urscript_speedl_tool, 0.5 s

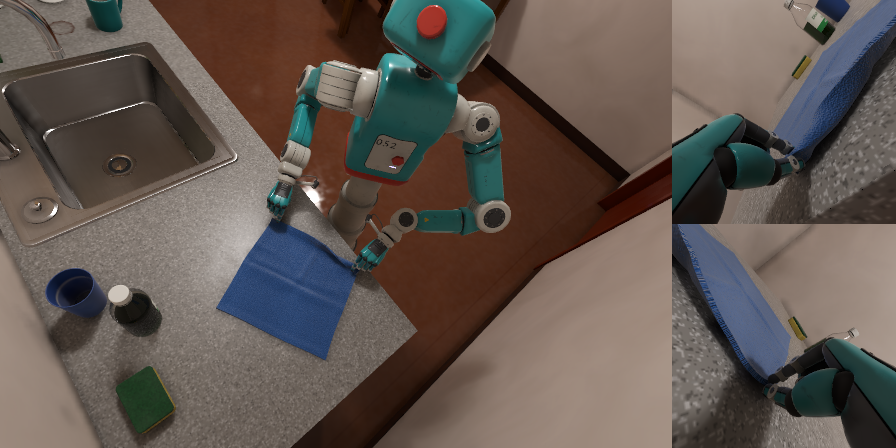R 27 766 446, -11 90 -42, -22 -43 -87, 0, tips 9 24 82, 11 33 83, 4 30 42, -6 28 37, -14 28 34. L 223 767 334, -32 88 -35, 59 48 65, 0, tips 9 -26 83, 11 -37 84, 4 -30 42, -7 -28 37, -14 -27 34. Camera 787, 19 85 50, 98 -22 0

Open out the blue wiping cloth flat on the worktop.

speedl(in_tool([0.001, -0.001, 0.000, 0.00, 0.00, 0.00]), a=5) # right
rq_move(165) # right
set_thumb([-0.002, -0.056, 0.010]) # right
set_index([-0.006, 0.059, 0.010]) # right
set_middle([0.000, -0.002, 0.010]) # right
set_ring([0.000, -0.002, 0.013]) # right
set_little([0.000, -0.003, 0.008]) # right
speedl(in_tool([0.000, 0.000, 0.000, 0.00, 0.00, 0.00]), a=5) # left
rq_move(162) # left
set_thumb([-0.002, 0.061, 0.009]) # left
set_index([-0.006, -0.059, 0.011]) # left
set_middle([0.000, 0.000, 0.014]) # left
set_ring([0.001, 0.002, 0.012]) # left
set_little([-0.001, 0.004, 0.010]) # left
